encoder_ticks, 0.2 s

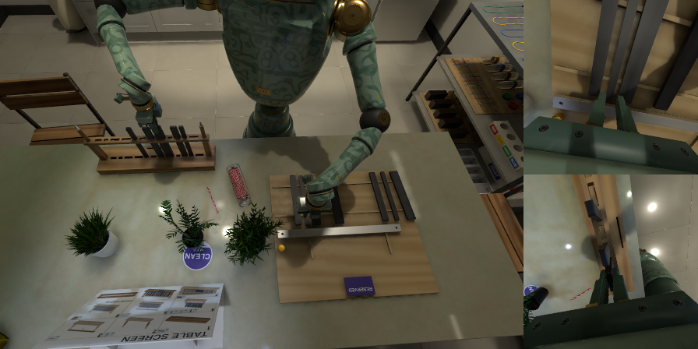R joints 95 60 -109 106 108 -85 -41, 441 -323 222, 2 -2 -100, -92 -39 -1, 9. L joints 51 37 -61 69 86 -94 -102, 509 314 78, -1 2 -100, -39 92 2, 19. Torso joints 401. Base. Camera 899 243 1013, -46 -14 -88, -34 94 2
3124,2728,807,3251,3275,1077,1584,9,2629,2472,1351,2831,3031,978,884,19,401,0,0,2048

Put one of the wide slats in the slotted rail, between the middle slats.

3109,2723,807,3240,3263,1090,1576,0,2630,2470,1351,2828,3031,978,883,19,401,0,0,2048
